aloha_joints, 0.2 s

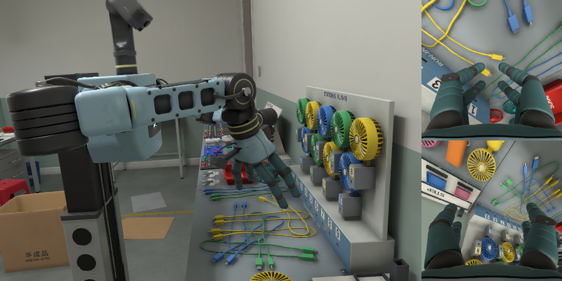R joints 69 98 -64 131 96 -73 -91, 392 -326 1039, 27 19 -94, -56 83 0, 112, tips 19 -66 131, 19 66 131, -19 66 131, -19 -66 131. L joints 59 39 -70 97 67 -92 16, 474 159 888, 0 0 -100, -79 62 0, 22, tips 19 19 132, 19 -19 131, -19 -19 131, -19 19 131. Torso joints 728. Base. Camera 295 -963 1288, -1 98 -22, 100 0 -7
[1.035, 0.687, -1.224, 1.701, 1.168, -1.608, 0.271, 0.20, 0.019, 0.019, 0.132, 0.019, -0.019, 0.131, -0.019, -0.019, 0.131, -0.019, 0.019, 0.131, 1.202, 1.716, -1.112, 2.287, 1.677, -1.266, -1.586, 1.00, 0.019, -0.066, 0.131, 0.019, 0.066, 0.131, -0.019, 0.066, 0.131, -0.019, -0.066, 0.131, 0.728, 0.000, 0.000, 0.000]

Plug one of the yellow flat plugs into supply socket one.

[1.023, 0.540, -1.167, 1.522, 1.100, -1.634, 0.831, 0.19, 0.019, 0.019, 0.132, 0.019, -0.019, 0.131, -0.019, -0.019, 0.131, -0.019, 0.019, 0.131, 1.202, 1.719, -1.112, 2.289, 1.678, -1.265, -1.585, 1.00, 0.019, -0.066, 0.131, 0.019, 0.066, 0.131, -0.019, 0.066, 0.131, -0.019, -0.066, 0.131, 0.728, 0.000, 0.000, 0.000]
